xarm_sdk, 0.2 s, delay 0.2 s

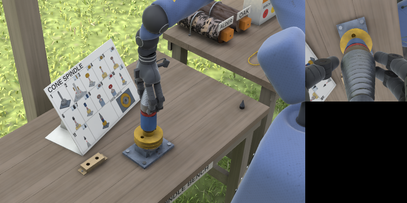R 657 -93 242, -2 1 -100, -95 32 2, 60, tips 0 -42 176, 15 41 178, -15 41 178. Base. Camera -255 856 1297, 53 -57 -62, -73 -69 1
arm.set_servo_cartesian([657.0, -93.3, 242.1, 178.8, 0.1, -108.9])
arm.set_gripper_position(334)
arm.move_thumb(0.0, -41.8, 176.4)
arm.move_index(15.2, 40.7, 177.9)
arm.move_middle(-15.2, 40.6, 178.3)
base.move(0.0, 0.0, 0.0)

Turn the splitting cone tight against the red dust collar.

arm.set_servo_cartesian([655.6, -91.4, 242.0, 178.8, 0.6, -67.7])
arm.move_thumb(0.0, -41.3, 176.4)
arm.move_index(15.2, 40.8, 177.8)
arm.move_middle(-15.2, 40.4, 178.3)
